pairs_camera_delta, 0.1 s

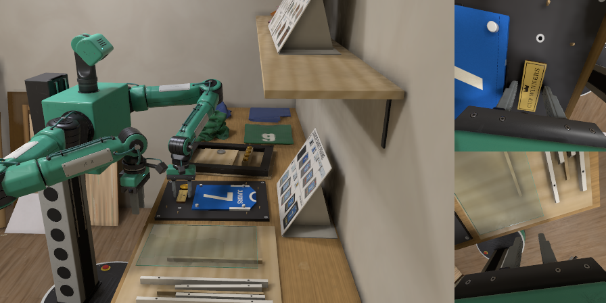R -267 166 1318, 0 93 37, -19 36 -91, 30. L -181 172 1779, 1 93 36, -100 0 4, 48. Base. Camera 831, -1 -93 -36

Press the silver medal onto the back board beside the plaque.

R: position x=+0 y=+0 z=+0 | L: position x=+2 y=-25 z=-6 rotation rx=+0.0 ry=-0.2 rz=-0.1 | base forward=+0 left=+0 turn_left=+0.0
